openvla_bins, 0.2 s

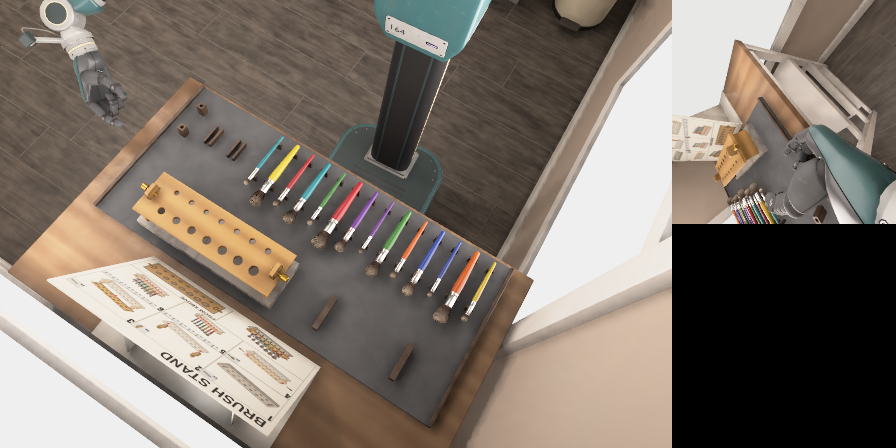R -462 -246 1127, 79 58 -20, -34 69 64, 39, tips 15 10 124, 15 83 125, 6 44 75, -10 40 66, -21 39 59. Base. Camera 1083, 6 -38 -92

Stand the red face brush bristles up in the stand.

154 131 123 115 108 113 59 128 133 128 128 122 128 128 128 128 128 128 128 128 128 128 128 128 128
